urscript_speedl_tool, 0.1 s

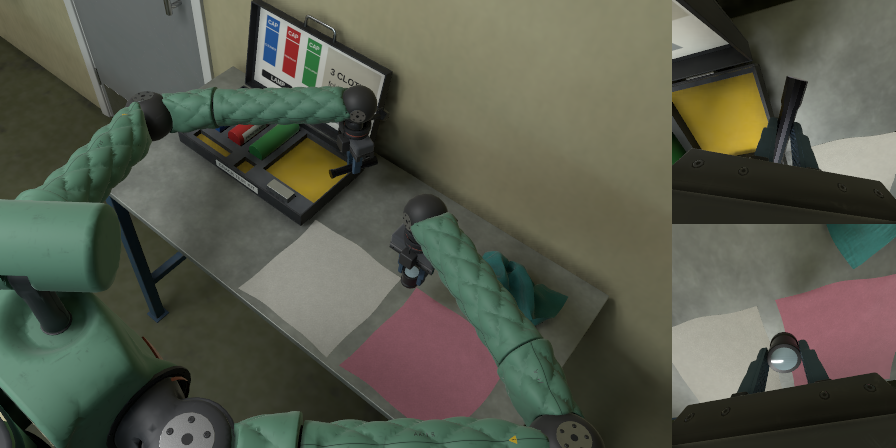R 210 1179 774, 0 100 0, 76 0 -65, 40. L 87 1200 1120, 0 100 0, 41 0 -91, 20. Base. Camera 1317, 3 79 61, 100 -3 0

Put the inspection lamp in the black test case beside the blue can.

speedl(in_tool([0.006, -0.149, 0.007, 0.00, 0.00, 0.00]), a=5) # right
rq_move(172) # right
speedl(in_tool([-0.172, -0.125, -0.006, 0.01, 0.03, 0.46]), a=5) # left
rq_move(223) # left
set_base([0.000, 0.000, 0.00])
